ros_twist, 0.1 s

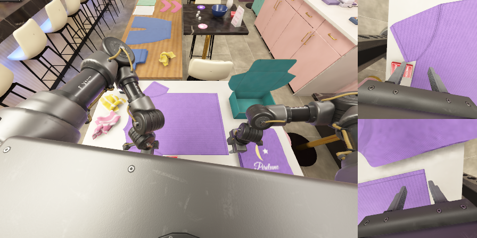R 334 -255 96, 0 0 -100, -99 -14 0, 56. L 243 165 144, 0 0 -100, 99 13 0, 56. Base. Head 8 62. Camera 114 9 767, 46 6 -88, 14 -99 0

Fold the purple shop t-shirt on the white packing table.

right_twist: {linear: {x: 0.001, y: 0.005, z: -0.054}, angular: {x: 0.00, y: 0.00, z: 0.00}}
right_gripper: {position: 0.053}
left_twist: {linear: {x: -0.079, y: 0.033, z: -0.103}, angular: {x: -0.02, y: 0.02, z: 0.68}}
left_gripper: {position: 0.053}
cmd_vel: {linear: {x: 0.000, y: 0.000}, angular: {z: 0.00}}
head: {pan: 0.00, tilt: 0.00}
